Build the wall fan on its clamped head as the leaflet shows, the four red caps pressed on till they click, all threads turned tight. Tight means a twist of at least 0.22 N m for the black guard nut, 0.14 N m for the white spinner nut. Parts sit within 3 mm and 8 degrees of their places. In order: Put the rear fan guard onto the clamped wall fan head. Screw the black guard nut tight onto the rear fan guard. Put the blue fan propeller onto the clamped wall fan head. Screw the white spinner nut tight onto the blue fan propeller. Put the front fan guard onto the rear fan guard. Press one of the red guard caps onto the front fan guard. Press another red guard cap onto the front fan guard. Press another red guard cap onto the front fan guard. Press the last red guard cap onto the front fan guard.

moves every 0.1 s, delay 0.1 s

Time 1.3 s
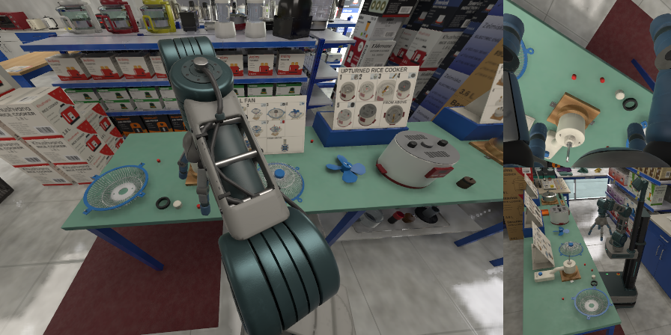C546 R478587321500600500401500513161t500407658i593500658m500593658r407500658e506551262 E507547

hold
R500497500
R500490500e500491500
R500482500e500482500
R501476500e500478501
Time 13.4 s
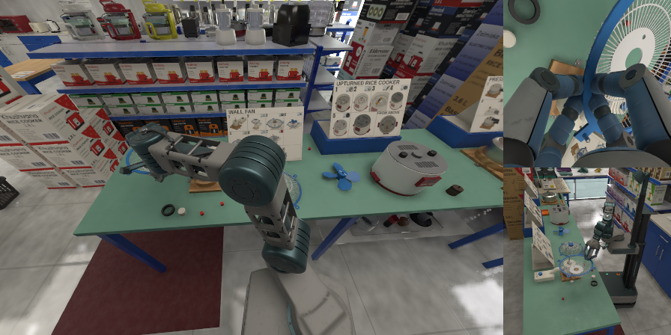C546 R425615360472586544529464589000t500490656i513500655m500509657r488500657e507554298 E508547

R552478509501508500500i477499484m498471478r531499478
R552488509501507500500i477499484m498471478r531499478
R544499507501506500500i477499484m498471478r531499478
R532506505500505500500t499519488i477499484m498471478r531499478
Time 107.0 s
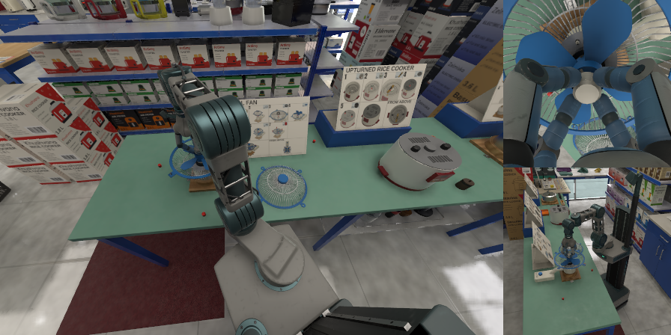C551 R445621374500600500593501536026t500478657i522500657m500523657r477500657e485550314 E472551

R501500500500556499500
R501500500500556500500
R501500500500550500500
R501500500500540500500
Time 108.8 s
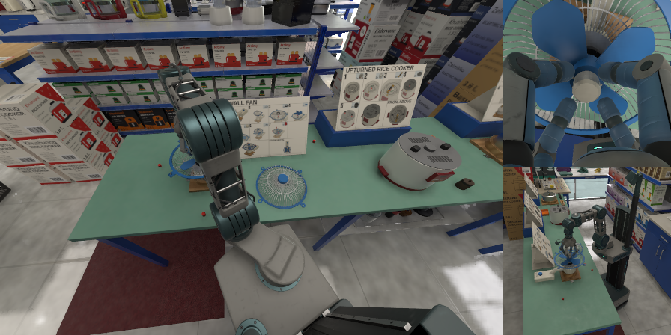C551 R445621374500600500598500478045t500468657i531500657m500531657r468500657e482551312 E472551

R500500500500444500500i501500500
R501500500500445500500
R500500500500445500500
R500500500500444500500
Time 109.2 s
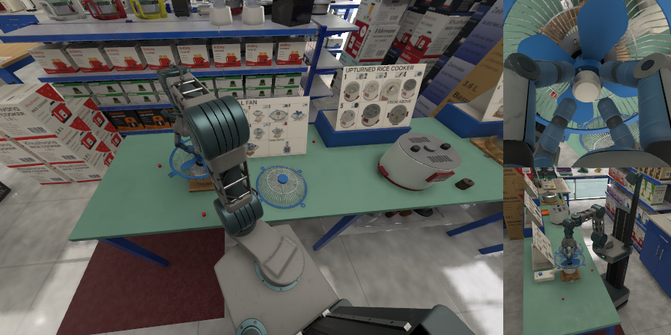C551 R445621374500600500588500548044t500469657i531500657m500531657r468500657e485551313 E472551

R500500500499444500500
R500500500499445500500
R500500501500445500500
R500500500500444501500
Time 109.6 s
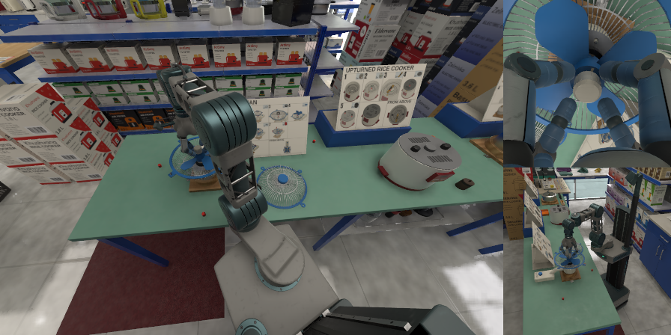C551 R445621374500600500524500597044t500469657i531500657m500531657r468500657e488550316 E472551

R501499500499444500500
R501500500500445500500
R500500500500445500500
R500500500500444500500
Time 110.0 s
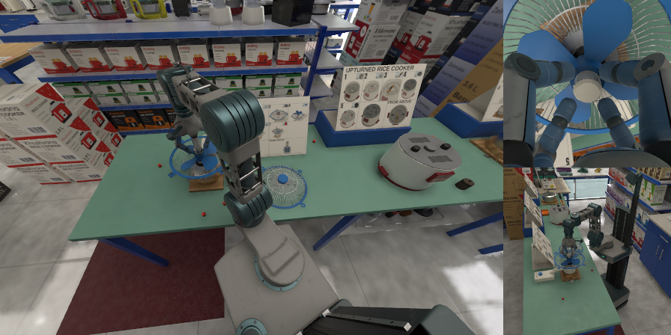C551 R446621374500600500437500578044t500469657i531500657m500531657r468500657e492550319 E472551

R500500500499444500500
R500500500499445500500
R500500500500445500500
R500500500500444500500
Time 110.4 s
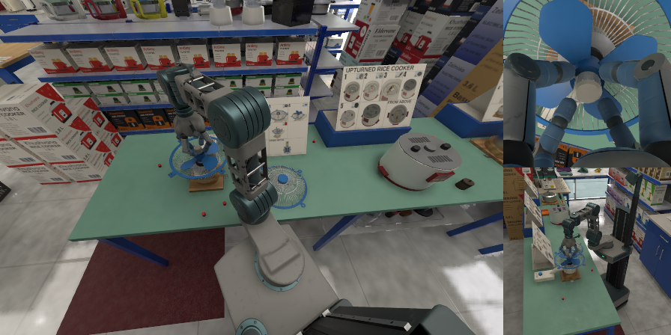C551 R445621374500600500400500506044t500469657i531500657m500531657r468500657e495551322 E472551

R500500500500444500500
R500500500500445500500
R500500500500447500500
R500500500500455500500
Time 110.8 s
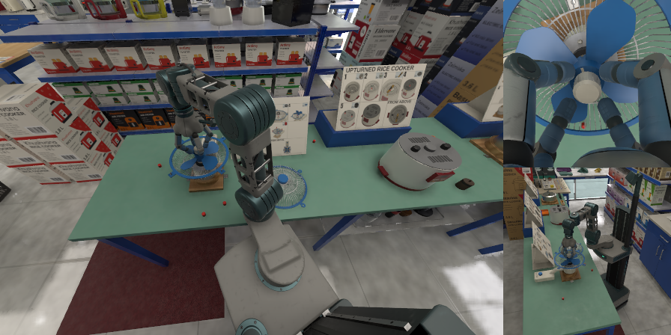C551 R445621374500600500427500432044t500469657i531500657m500531657r468500657e498551324 E472551

R500500500500466500500
R500500500500481500500
hold
hold
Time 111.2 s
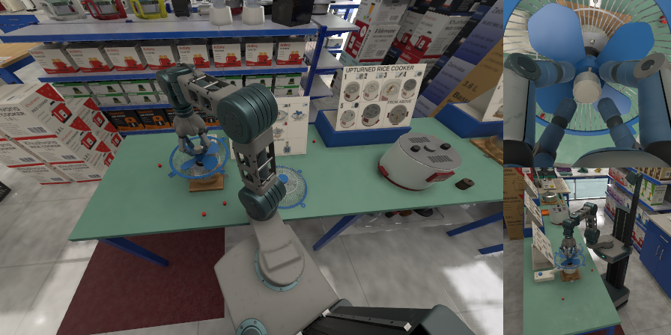C551 R445621374500600500453500412044t500469657i531500657m500531657r468500657e498551325 E472551

hold
R500500500500500500500t500512500i488500500m500488500r511500500
hold
Rt500511500i488500500m500488500r512500500
Rt500502498i496500498m500496498r503500498
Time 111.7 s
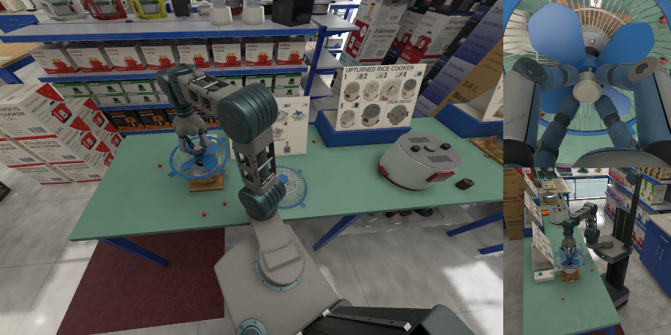C551 R445621374500600500453500412028t500477658i524500658m500524658r476500658e498551325 E472551

R500501500t500506496i490500494m500489494r509500495
Rt500510493i484500490m500483490r515500491
R500500500500507500500t500510495i485500492
R500500500500519500500m500485492
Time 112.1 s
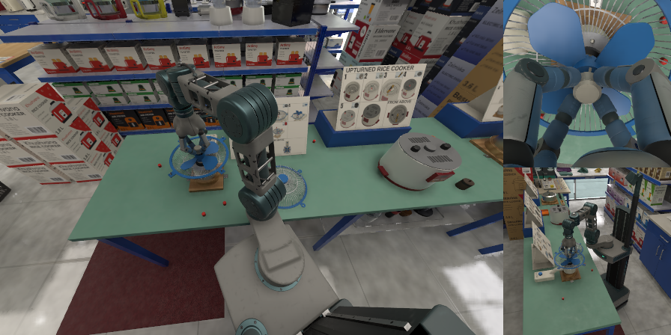C551 R445621374500600500453500412027t500478657i523500657m500523657r477500657e498551325 E472551

R500499500500533500500
R500499500500545500500
R500499500500553500500
R500499500500556500500
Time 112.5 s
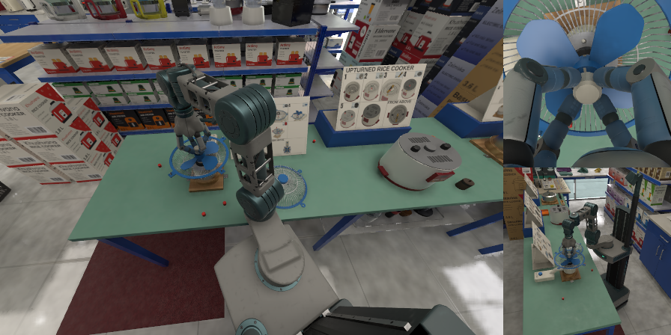C551 R445622374500600500419500441027t500478656i523500657m500523657r477500656e497551324 E472551

R500499500501556500500
R500499500501556500500
R500499500500556500500
R500499501500555500500
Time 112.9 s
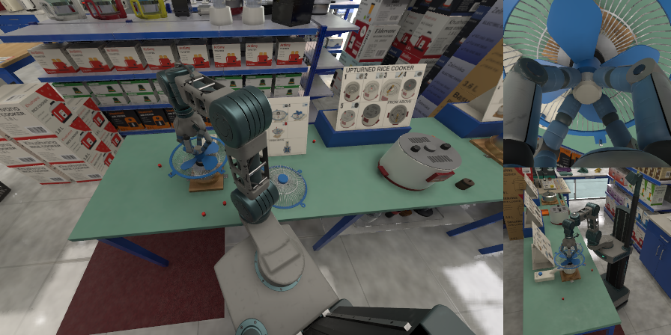C551 R445622374500600500404500530027t500478656i523500657m500523657r477500656e494550321 E472551

R500499501500555500500
R500499501500556500500
R500499501500556500500
R500499500500556500500
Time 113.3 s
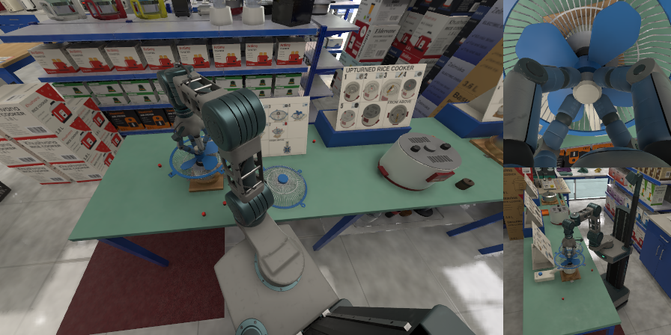C551 R445622374500600500447500585027t500478657i523500657m500523657r477500656e492550319 E472551

R500499500501556500500
R501499501501555500500
R501499501500555500500
R501499501500556500500
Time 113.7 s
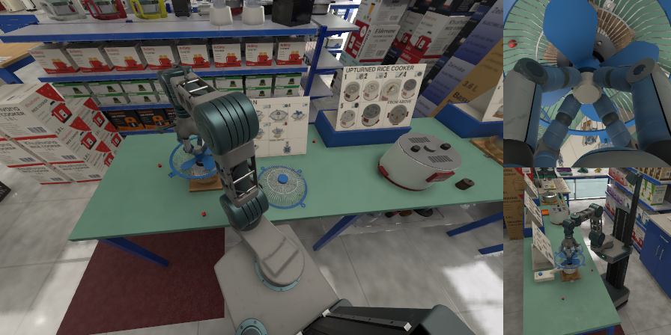C551 R445622374500600500536500593027t500478657i523500657m500523657r477500656e488550316 E472551

R501499500500556500500
R501499500500556500500
R501499500500556499500
R501499500500556499500
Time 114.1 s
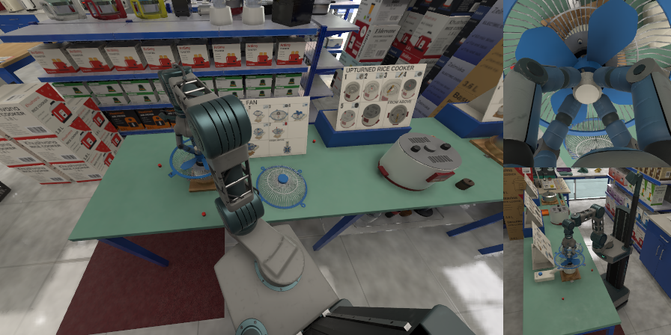C551 R445622374499600500589501546027t500478657i523500657m500523657r477500656e485550314 E472551

R501500500500555500500
R501499500500555500500
R501499500500550500500
R501499500500540499500
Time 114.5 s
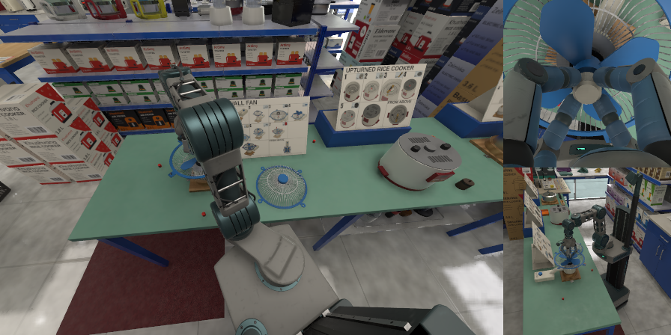C551 R445622374500600500590500457027t500478657i522500657m500523657r477500656e481551311 E472551

R501499500500526499500
R501499500500512500500
hold
hold
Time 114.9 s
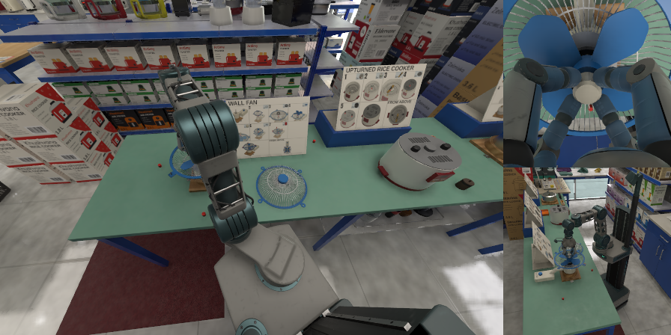C551 R445622374500600500572500431027t500478657i522500657m500523657r477500657e481551311 E472551

hold
Rt500505498i493500497m500492497r507500497
R501498500t500499500i499500500m500499500r499500500
R500497500t500498500i502500500m500502500r498500500
R500497500500498500500t500496500i504500500m500504500r496500500
R500498499500488500500t500494500i507500500m500506500r494500500
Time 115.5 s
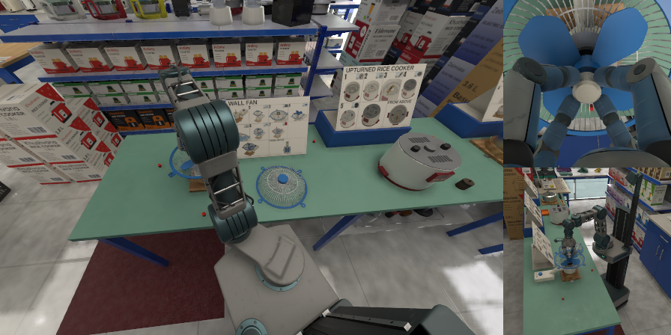C551 R445621374500600500572500431030t500476657i524500657m500525657r475500657e481551311 E472551

R500500499500474500500t500494500m500506500
R500502500500460500500m500504500
R501502501500451500500i502500500
R500501500500446500500e510499506
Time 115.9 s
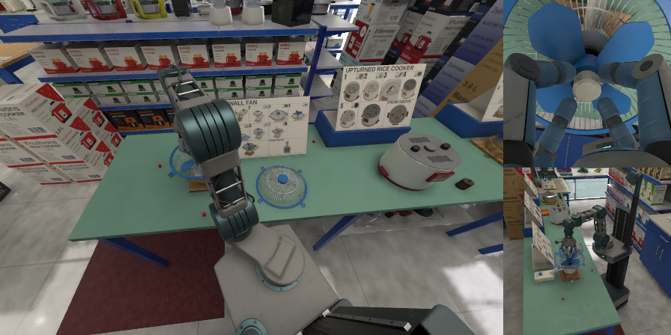C551 R445621374500600500592500460043t500469657i530500657m500531657r469500657e482551312 E472551

R500500500500445500500i501500500
R501500500500445500500
R500500500500445500500
R500499500500445500500
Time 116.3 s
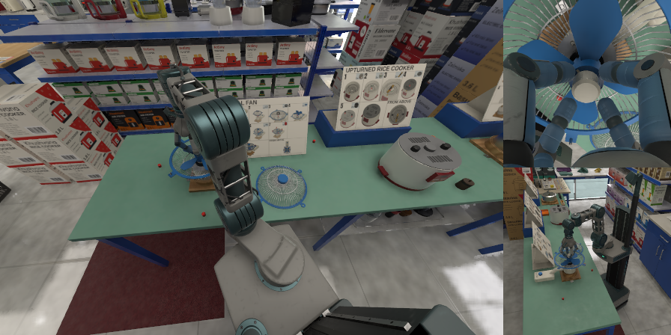C551 R445622374500600500592500538044t500469657i531500657m500531657r469500657e485550314 E472551

R500499500499446500500
R500500500499446500500
R500500500500445500500
R500500500500445501500
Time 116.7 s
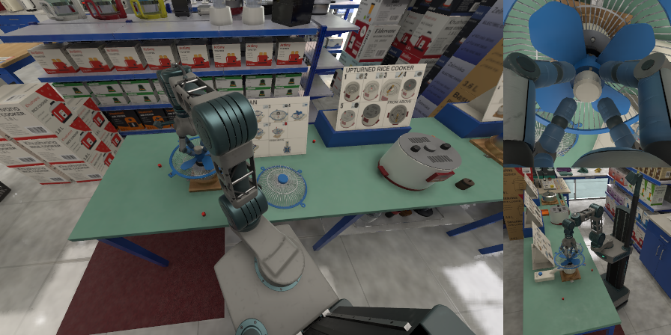C551 R445621374500600500526500596044t500469657i531500657m500531657r469500657e489550317 E472551

R500500500499446500500
R500500501499446500500
R500500501500445500500
R501500500500445500500
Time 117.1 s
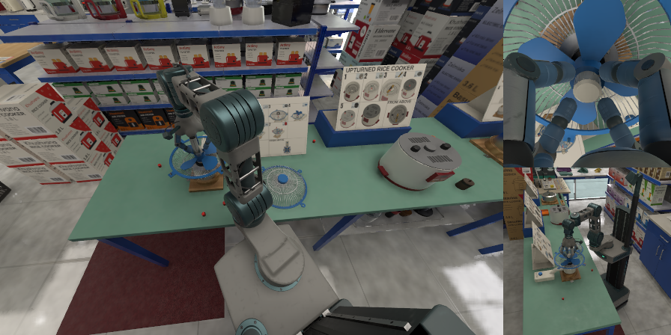C551 R445621374500600500448500586044t500469657i531500657m500531657r469500657e493550319 E472551

R501500500500445500500
R500500500500446500500
R500500500500446500500
R500500500500445500500
